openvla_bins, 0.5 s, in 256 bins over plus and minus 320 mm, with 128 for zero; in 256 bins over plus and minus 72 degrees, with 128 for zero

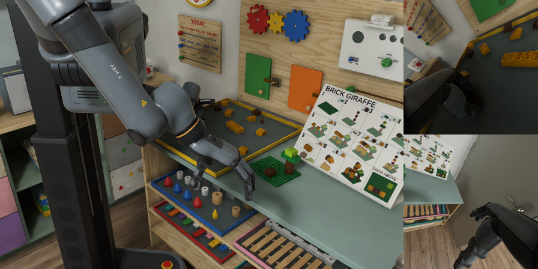R 42 110 817, 1 88 47, 99 4 -11, 96, tips 17 -13 122, 29 106 123, 6 107 125, -18 107 121. L -11 -45 1668, 3 88 47, -11 47 -88, 25, tips 16 -25 123, 25 -67 124, 6 -67 124, -13 -40 62. Base. Camera 1464, -1 -89 -47

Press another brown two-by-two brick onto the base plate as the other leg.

128 128 128 128 128 128 255 128 128 128 128 128 128 128 128 128 128 128 128 128 122 124 128 128 128 28 128 128 128 128 128 128 128 128 128 128 128 127 128 128 128
